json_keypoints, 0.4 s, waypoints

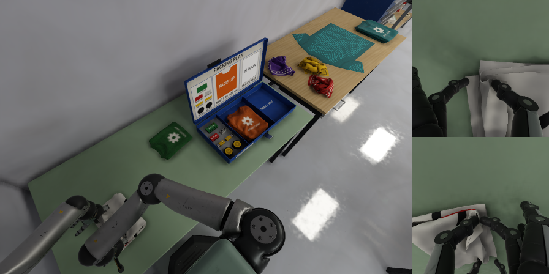R 417 195 31, 18 6 -98, -1 100 6, 0, tips 0 -11 144, 23 78 145, 0 6 144, -23 78 145. L 610 207 28, 21 16 -97, 1 -99 -16, 39, tips 0 29 144, 23 -103 129, 0 -28 146, -23 -103 129. Base. Camera 153 -86 1053, 38 -36 -85, -66 -75 3
{"right": {"points": [395.0, 188.1, 148.4, 416.7, 184.8, 30.0, 416.5, 204.8, 31.1], "thumb": [0.0, -11.2, 144.3], "index": [23.0, 77.6, 145.4], "middle": [0.0, 6.4, 144.2], "ring": [-23.0, 78.2, 145.4]}, "left": {"points": [585.5, 188.2, 143.9, 610.6, 177.6, 23.3, 610.2, 236.2, 32.7], "thumb": [0.0, 29.2, 144.4], "index": [23.0, -103.0, 128.7], "middle": [0.0, -27.9, 146.3], "ring": [-23.0, -103.1, 128.8]}, "base": [0.0, 0.0, 0.000]}

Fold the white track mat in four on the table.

{"right": {"points": [395.2, 188.1, 148.5, 416.9, 184.8, 30.1, 416.7, 204.7, 31.2], "thumb": [0.0, -4.4, 141.2], "index": [23.0, 77.5, 145.4], "middle": [0.0, -0.9, 140.8], "ring": [-23.0, 78.1, 145.5]}, "left": {"points": [585.2, 198.3, 143.7, 610.4, 187.4, 23.1, 610.0, 246.3, 32.5], "thumb": [0.0, 29.0, 144.3], "index": [23.0, -102.4, 128.9], "middle": [0.0, -28.9, 146.6], "ring": [-23.0, -103.1, 128.9]}, "base": [0.1, 0.1, 0.000]}
